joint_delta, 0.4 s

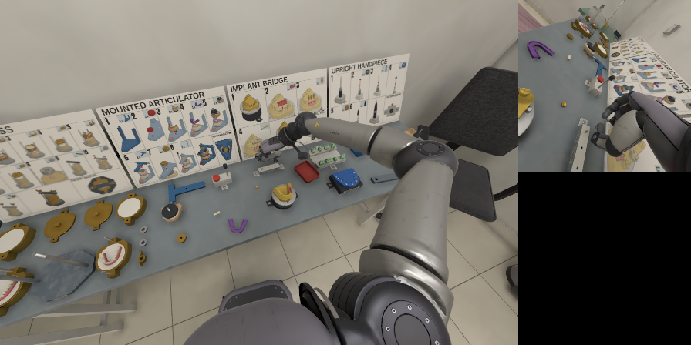R joints 101 54 63 85 138 48 114, 532 -149 95, 2 9 -100, 27 96 9, 4, tips 14 27 90, 15 52 92, 5 36 62, -8 34 55. Torso joints 754. Base. Head -14 54. Camera 122 -19 617, 57 -14 -81, -24 -97 0

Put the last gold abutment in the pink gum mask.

R391418525378540469416500t500499500i500499500m500500500r500500499 B500500500
